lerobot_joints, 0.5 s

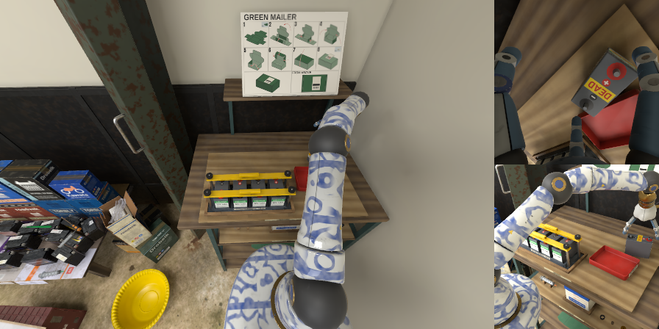R joints 9 56 -42 54 53 70 118, 686 -248 988, 33 9 -94, -91 -24 -35, 142, tips 0 -82 147, 71 41 147, -71 41 147. Torso joints 525. Base. Camera 19 148 1548, 67 -2 -74, -4 -100 0
{"j1.pos": 8.8, "j2.pos": 56.4, "j3.pos": -42.0, "j4.pos": 53.8, "j5.pos": 52.6, "j6.pos": 69.9, "j7.pos": 118.4, "grip.pos": 100, "thumb_x.pos": 0.0, "thumb_y.pos": -81.7, "thumb_z.pos": 146.5, "index_x.pos": 71.3, "index_y.pos": 41.1, "index_z.pos": 146.8, "middle_x.pos": -70.9, "middle_y.pos": 40.8, "middle_z.pos": 146.8, "t1.pos": 525.5, "forward.pos": 0.0, "left.pos": 0.0, "turn_left.pos": 0.0}

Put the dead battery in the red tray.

{"j1.pos": 8.2, "j2.pos": 57.6, "j3.pos": -40.6, "j4.pos": 57.9, "j5.pos": 53.6, "j6.pos": 65.3, "j7.pos": 115.8, "grip.pos": 100, "thumb_x.pos": 0.0, "thumb_y.pos": -81.8, "thumb_z.pos": 146.5, "index_x.pos": 70.6, "index_y.pos": 40.5, "index_z.pos": 147.1, "middle_x.pos": -70.5, "middle_y.pos": 40.8, "middle_z.pos": 146.9, "t1.pos": 525.5, "forward.pos": 0.0, "left.pos": 0.0, "turn_left.pos": 0.0}
